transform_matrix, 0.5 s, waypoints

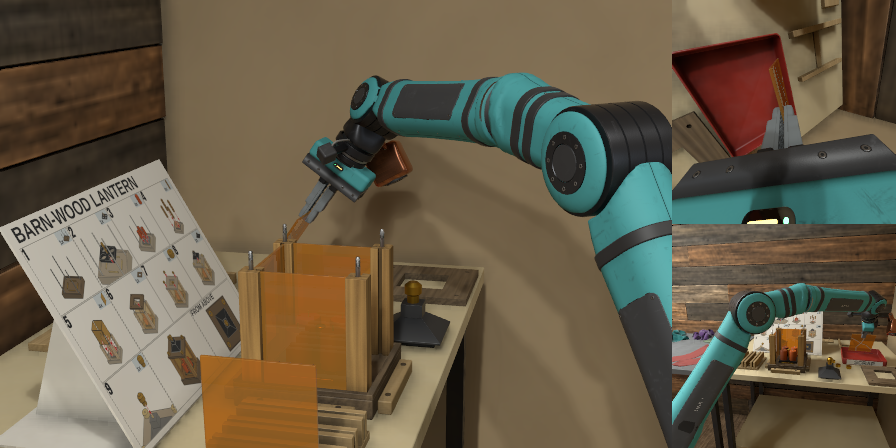R 861 -575 139, 57 6 -82, 81 9 58, 3. Camera 160 847 518, 40 -88 -24, -91 -41 -2
matrix: -0.112 0.812 0.572 0.861 0.994 0.091 0.065 -0.575 0.000 0.576 -0.817 0.139; gripper: 0.003

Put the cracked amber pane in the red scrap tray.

matrix: -0.108 0.813 0.573 0.861 0.994 0.090 0.060 -0.575 -0.003 0.576 -0.818 0.125; gripper: 0.000
